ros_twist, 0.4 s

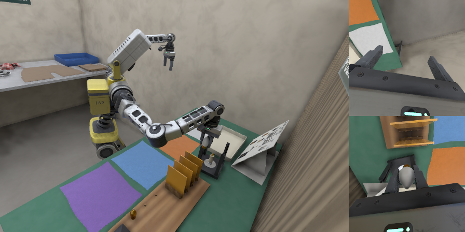R 397 -517 1049, -1 0 -100, -60 80 1, 32. L 453 190 1242, 0 0 -100, 0 100 0, 110. Base. Camera -99 -1059 1596, 41 76 -50, 91 -41 13

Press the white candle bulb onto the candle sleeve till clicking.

right_twist: {linear: {x: 0.192, y: 0.051, z: -0.012}, angular: {x: 0.00, y: 0.00, z: 0.00}}
right_gripper: {position: 0.022}
left_twist: {linear: {x: 0.000, y: 0.000, z: 0.000}, angular: {x: 0.00, y: 0.00, z: 0.00}}
left_gripper: {position: 0.110}
cmd_vel: {linear: {x: 0.000, y: 0.000}, angular: {z: 0.000}}
